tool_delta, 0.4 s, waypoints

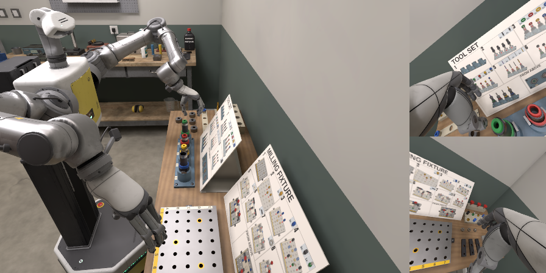R -143 441 322, 0 100 0, 86 0 -51, 104, tips 9 -10 133, 25 112 135, 7 113 135, -11 113 131. L -61 547 1049, 1 100 0, -99 1 -12, 48, tips 13 -19 134, 25 -83 136, 7 -83 135, -11 -84 131. Base. Camera 735, 0 55 84, 100 0 0

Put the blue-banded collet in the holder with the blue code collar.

R500500500500500500500 L358459522500500492501t500500500i500500499m500500500r500500500 B500500500
